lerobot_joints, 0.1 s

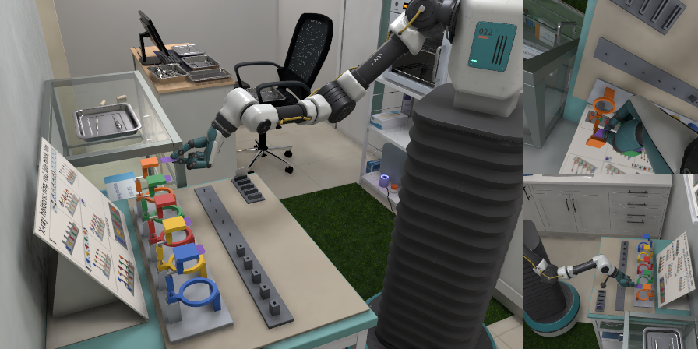R joints 23 34 76 13 -59 -139, 576 -582 170, 76 -63 -14, 0 22 -98, 0, tips 16 39 124, 18 51 125, 7 45 63, -10 43 56, -22 42 51. Torso joints 448. Base. Camera 1257 236 686, -69 -54 -48, -61 79 -1
{"j1.pos": 22.6, "j2.pos": 34.0, "j3.pos": 75.6, "j4.pos": 12.7, "j5.pos": -58.7, "j6.pos": -139.0, "grip.pos": 0, "thumb_x.pos": 15.8, "thumb_y.pos": 39.2, "thumb_z.pos": 123.9, "index_x.pos": 17.8, "index_y.pos": 50.7, "index_z.pos": 125.5, "middle_x.pos": 6.5, "middle_y.pos": 45.2, "middle_z.pos": 63.0, "ring_x.pos": -9.8, "ring_y.pos": 42.7, "ring_z.pos": 55.9, "little_x.pos": -22.1, "little_y.pos": 41.8, "little_z.pos": 51.2, "t1.pos": 448.3, "forward.pos": 0.0, "left.pos": 0.0, "turn_left.pos": 0.0}

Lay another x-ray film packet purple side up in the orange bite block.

{"j1.pos": 24.7, "j2.pos": 33.8, "j3.pos": 72.5, "j4.pos": 13.6, "j5.pos": -57.0, "j6.pos": -140.9, "grip.pos": 0, "thumb_x.pos": 18.3, "thumb_y.pos": 51.3, "thumb_z.pos": 119.8, "index_x.pos": 19.1, "index_y.pos": 39.1, "index_z.pos": 120.8, "middle_x.pos": 6.6, "middle_y.pos": 44.4, "middle_z.pos": 62.8, "ring_x.pos": -10.0, "ring_y.pos": 42.1, "ring_z.pos": 56.4, "little_x.pos": -21.8, "little_y.pos": 41.8, "little_z.pos": 51.2, "t1.pos": 448.3, "forward.pos": 0.1, "left.pos": 0.1, "turn_left.pos": 0.0}
